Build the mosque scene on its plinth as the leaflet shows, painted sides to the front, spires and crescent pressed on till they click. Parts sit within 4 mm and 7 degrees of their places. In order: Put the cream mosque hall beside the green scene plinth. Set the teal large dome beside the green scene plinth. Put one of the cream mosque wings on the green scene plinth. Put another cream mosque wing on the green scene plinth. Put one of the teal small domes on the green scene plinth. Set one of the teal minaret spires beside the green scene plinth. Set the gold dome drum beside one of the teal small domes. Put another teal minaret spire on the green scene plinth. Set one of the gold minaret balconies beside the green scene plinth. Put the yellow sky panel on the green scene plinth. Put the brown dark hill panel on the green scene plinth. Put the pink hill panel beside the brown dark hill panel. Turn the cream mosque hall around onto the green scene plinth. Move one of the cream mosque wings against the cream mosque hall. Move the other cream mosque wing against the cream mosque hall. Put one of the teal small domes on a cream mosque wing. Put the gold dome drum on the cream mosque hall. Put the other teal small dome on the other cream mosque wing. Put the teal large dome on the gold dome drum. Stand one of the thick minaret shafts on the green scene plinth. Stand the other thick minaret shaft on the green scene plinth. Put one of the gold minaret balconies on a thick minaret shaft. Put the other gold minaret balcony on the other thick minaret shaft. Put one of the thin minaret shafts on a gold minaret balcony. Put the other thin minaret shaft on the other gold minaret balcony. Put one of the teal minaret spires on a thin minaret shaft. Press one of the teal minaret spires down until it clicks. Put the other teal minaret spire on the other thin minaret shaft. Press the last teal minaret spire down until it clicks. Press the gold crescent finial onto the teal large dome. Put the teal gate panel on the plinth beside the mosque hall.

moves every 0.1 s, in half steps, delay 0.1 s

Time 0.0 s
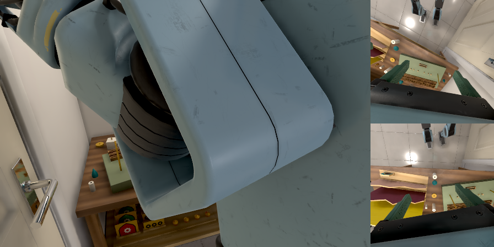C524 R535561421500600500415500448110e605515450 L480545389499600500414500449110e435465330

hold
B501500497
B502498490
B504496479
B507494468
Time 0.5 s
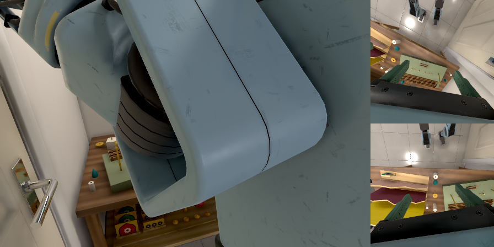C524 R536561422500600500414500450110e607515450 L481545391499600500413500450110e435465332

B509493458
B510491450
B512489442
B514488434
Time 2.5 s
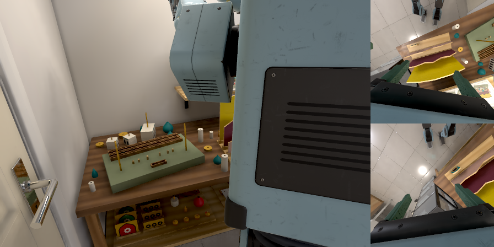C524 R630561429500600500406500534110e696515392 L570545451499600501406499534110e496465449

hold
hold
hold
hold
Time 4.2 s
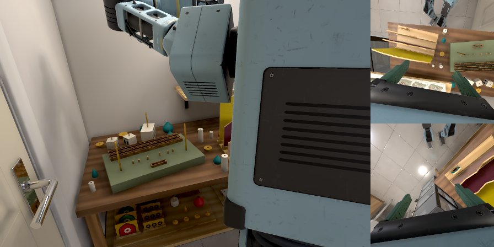C524 R629561428500600500406500534110e696515392 L525538466514598489403511479110e448494434

L406516536490464494500
L407530533490466494500
L410542531491466496500
L417552530491466496500
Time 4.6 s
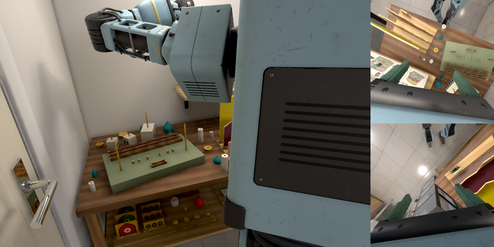C524 R629561428500600500406500534110e696515392 L505543473522597486412514454110e439508425

L423562529491464496500
L429570528491464496500
L433574526491466496500
L434574526490466494500
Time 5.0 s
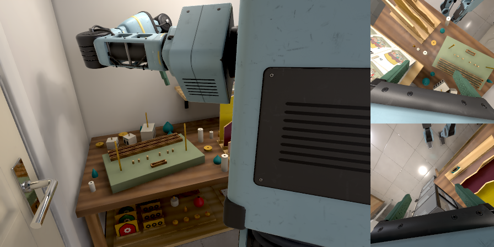C524 R629561428500600500406500534110e696515392 L488557479530594486428513431110e435516419

L434576526490464494500e493510483
L433576524491464496500
L434574526493466495500
L434578526491466496500
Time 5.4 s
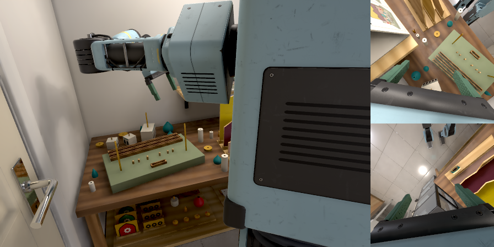C524 R629561428500600500406500534110e696515391 L474573485538592488450510414110e434518416

L433574526491466496500
L433574526491464496500
L433574526493464495500e517502532
L434572526493466495500e523510540
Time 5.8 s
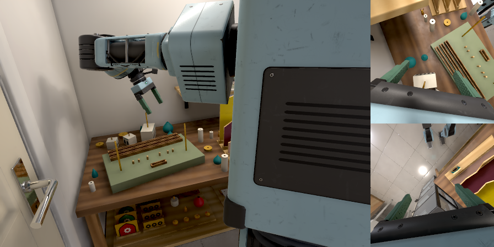C524 R629561428500600500406500534110e696515391 L459590491544589492474505404110e436517422

L438568524493470495500e528518544
L447558523494472497500e530524548
L461548516495480498500
L482522509499490498500
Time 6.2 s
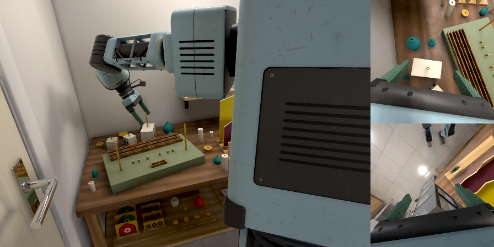C524 R629561428500600500406500534110e696515391 L448603495549587497495500400110e442522431

hold
hold
hold
L500528504
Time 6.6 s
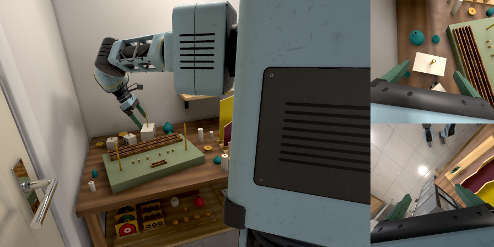C524 R629561428500600500406500534110e696515391 L446605496550587499498500400110e443522432

L502554508500498500500
L504560507
L502548504
L500528500
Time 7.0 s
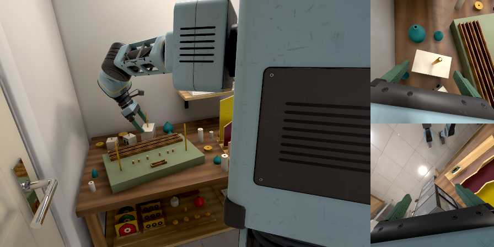C524 R629561429500600500406500534110e696515391 L447614497550587499499499400110e447528436

L499512498
L500504500
hold
hold
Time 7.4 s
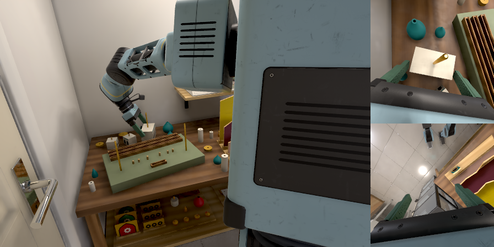C524 R629561428500600500406500534110e696515391 L447618497550587499499500400110e449531438

L498500501500500500460
L498500501500500500460
L500500500500500500460
L502500499500500500460
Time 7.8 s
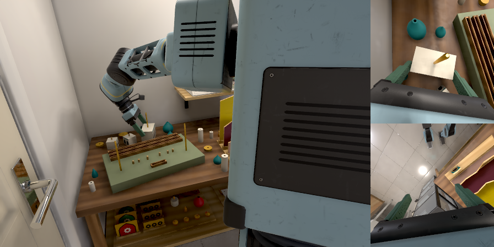C524 R629561428500600500406500534110e696515391 L447618497550587499499500400094e449531438

L502500499500500500490
L500500500500500500490
L500500500500500500490
hold
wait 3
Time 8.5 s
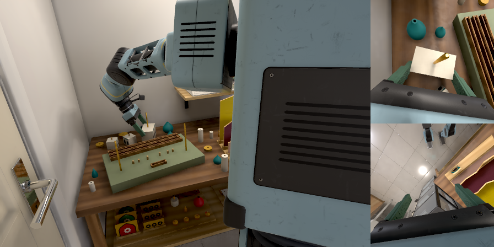C524 R629561428500600500406500534110e696515391 L447618497550587499499500400094e449531438

L499472498500506500500
L502444495500512500500
L512426480500520500500
L525428457499524498500
